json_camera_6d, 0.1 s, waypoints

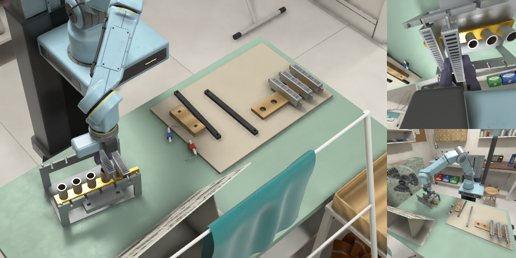R -214 66 1590, -3 65 76, -87 35 -34, 19. Camera 1369, 3 -66 -75
{"arm": {"position": [-0.214, 0.066, 1.590], "rotation": [0.484, 0.671, -0.562, -0.874, 0.349, -0.337], "gripper": 0.019}}

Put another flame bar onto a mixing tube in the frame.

{"arm": {"position": [-0.215, 0.076, 1.601], "rotation": [0.485, 0.671, -0.562, -0.874, 0.349, -0.337], "gripper": 0.000}}
